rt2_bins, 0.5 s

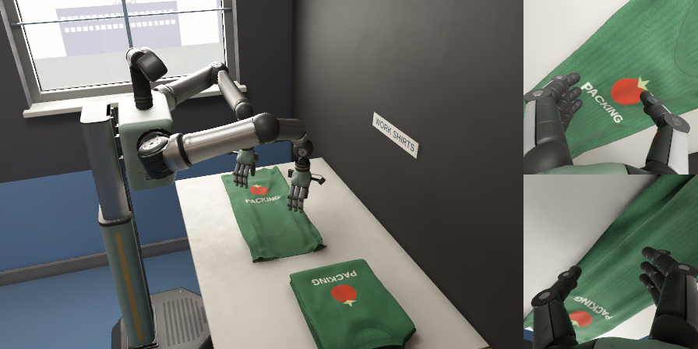R 599 -132 892, -3 -3 -100, -66 -75 4, 89, tips 0 -54 145, 23 53 147, 0 53 147, -23 53 147. L 439 114 893, -3 -1 -100, 67 75 -3, 89, tips 0 54 145, 23 -52 147, 0 -52 147, -23 -52 147. Base. Camera 61 -1543 1874, 23 84 -49, 96 -27 -2

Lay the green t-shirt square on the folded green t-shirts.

0 124 176 116 130 124 198 73 128 128 128 128 128 128 128 128 128 128 128 128 102 78 115 130 124 198 74 128 128 128 128 128 128 128 128 128 128 128 128 128 128 128
